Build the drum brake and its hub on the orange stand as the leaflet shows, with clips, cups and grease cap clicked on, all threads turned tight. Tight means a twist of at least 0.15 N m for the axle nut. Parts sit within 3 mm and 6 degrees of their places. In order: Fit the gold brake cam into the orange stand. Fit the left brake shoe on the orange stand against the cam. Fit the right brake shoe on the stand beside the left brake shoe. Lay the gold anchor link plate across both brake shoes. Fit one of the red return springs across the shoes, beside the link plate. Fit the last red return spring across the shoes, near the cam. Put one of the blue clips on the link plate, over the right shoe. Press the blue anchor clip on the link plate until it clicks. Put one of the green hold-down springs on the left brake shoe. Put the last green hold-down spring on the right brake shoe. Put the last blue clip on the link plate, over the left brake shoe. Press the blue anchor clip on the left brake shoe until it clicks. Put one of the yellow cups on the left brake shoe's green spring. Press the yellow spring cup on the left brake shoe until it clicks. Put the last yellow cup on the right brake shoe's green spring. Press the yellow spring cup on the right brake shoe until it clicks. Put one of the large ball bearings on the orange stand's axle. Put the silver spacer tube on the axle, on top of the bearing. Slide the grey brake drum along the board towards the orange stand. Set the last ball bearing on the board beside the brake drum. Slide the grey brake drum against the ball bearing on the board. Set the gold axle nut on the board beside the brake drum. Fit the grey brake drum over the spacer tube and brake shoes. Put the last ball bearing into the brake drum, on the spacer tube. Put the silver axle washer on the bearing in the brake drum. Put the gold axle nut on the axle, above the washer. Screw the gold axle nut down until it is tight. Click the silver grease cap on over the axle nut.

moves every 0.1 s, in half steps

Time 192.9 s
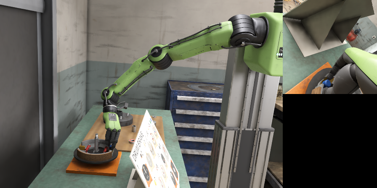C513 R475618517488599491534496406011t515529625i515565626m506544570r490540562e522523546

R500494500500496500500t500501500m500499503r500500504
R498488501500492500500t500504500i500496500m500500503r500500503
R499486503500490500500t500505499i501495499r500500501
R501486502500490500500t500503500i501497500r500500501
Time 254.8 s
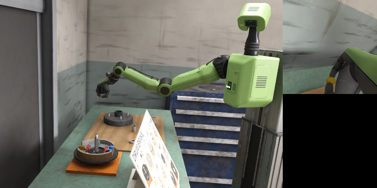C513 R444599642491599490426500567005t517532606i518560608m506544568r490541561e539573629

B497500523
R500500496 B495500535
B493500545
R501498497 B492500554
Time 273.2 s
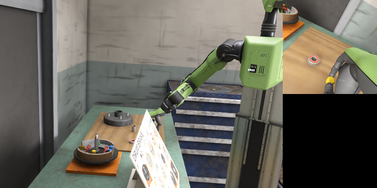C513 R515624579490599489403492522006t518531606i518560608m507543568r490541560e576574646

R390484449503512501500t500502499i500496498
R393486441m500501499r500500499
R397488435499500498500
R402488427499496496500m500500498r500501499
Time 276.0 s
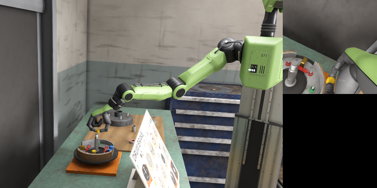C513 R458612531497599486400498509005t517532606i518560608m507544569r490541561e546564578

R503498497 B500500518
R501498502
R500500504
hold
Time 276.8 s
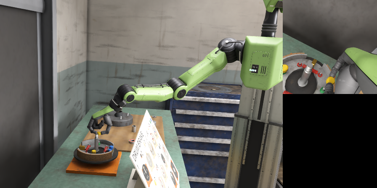C513 R459612527497599486400498507005t517532606i518560608m507544569r490541561e546564575

R500524500500498500500
R500544500500496500500
R502534499500496500500
hold
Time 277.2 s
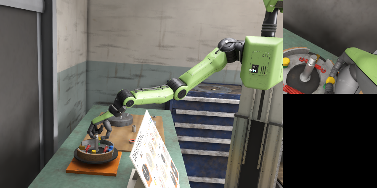C513 R459618527497599486400498505005t517532606i518560608m507544569r490541561e547564574

hold
hold
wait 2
R498498501
R498498501
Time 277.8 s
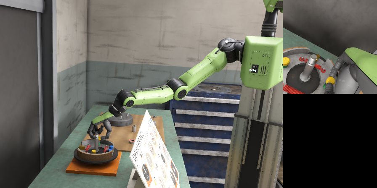C513 R459618527497599486400498505005t517532606i518560608m507544569r490541561e547564574

hold
hold
R502502499
R502506499
R500514500
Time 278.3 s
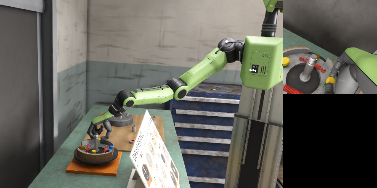C513 R459618527497599486400498505005t517532606i518560608m507544569r490541561e547564574

R500518500
R502512499
R502506499500500500500
R500502500
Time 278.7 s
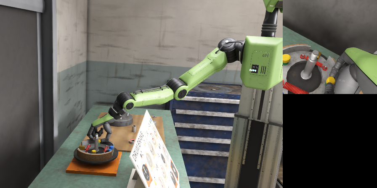C513 R459621527498599486400498504005t517532606i518560608m507544569r490541561e547564573

hold
Ri500497499m500500499
Rt500501500i500499500m500500499
Rt500499500i500501500m500500501
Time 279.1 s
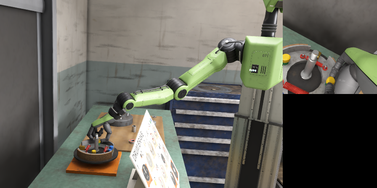C513 R459621527498599486400498504005t517532606i518561608m507544568r490541561e547564573

Rt500497501i500502500m500500501
Rt500496501i500503499
Rt500497500
Rt500500499i500502500m500500501r500500501
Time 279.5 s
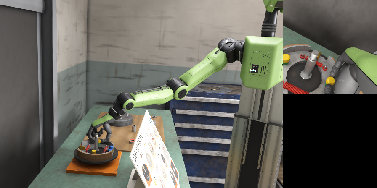C513 R459621527498599486400498504011t517528607i518564607m507544569r490541561e547564573

hold
Rm500500501
R500494500m500500502r500499502
R500486500500502500500t500503500i500497500m499500504r500499504
R500486500t500502499i500498499
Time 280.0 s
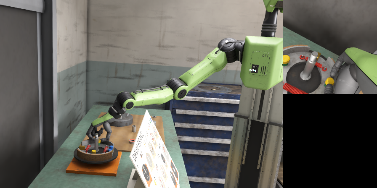C513 R459620527498599486400498505009t517529606i518564608m506543572r490540564e547564573

R502488499t500503500i500498500
Rt500502499i500498499
Rt500501500i500499500
Ri500498499
R500498500t500501501i500497501
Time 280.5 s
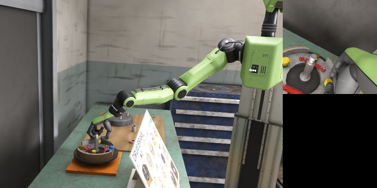C513 R459618527497599486400498505005t517532606i518562607m506543574r490540566e547564574

Rt500504501i500496501
Ri500496500
Rt500503500i501494500
Rt500502500
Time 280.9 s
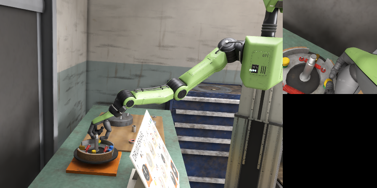C513 R459618527497599486400498505000t518536607i518557608m506543574r490540566e547564574

Ri501495500
Rt500499499i500498499
Rt500502498i500496498m500500499r500500499
R500504500t500504500i500498500m500500501r500500501
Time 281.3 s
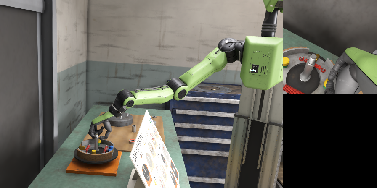C513 R459618527497599486400498505000t518537606i519553608m506543574r490540566e547564574

R500514500i500498500m500500501r500500501
R502522499500498500500t500504501
R502530499500496500500
R502536499t501501499i501497499m500501500r500500499
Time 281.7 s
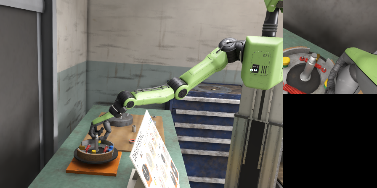C513 R459619527496599485400497504000t517540605i519552607m506543574r490540567e547563573

Rt501503498i501495497m500500497r500500497
Rt501506497i501493496
Rm500500497r500500497
Rm500500497r500500497
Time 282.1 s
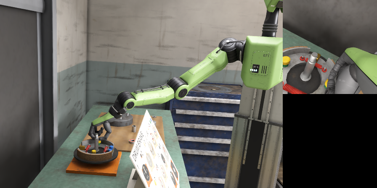C513 R459619527496599484400496504000t517539604i519551606m506543571r490540563e547563573

Rm500500497r500500497
Rm500500497r500500497
R503520501m500500497r500500497
R503502501503502497500m500500497
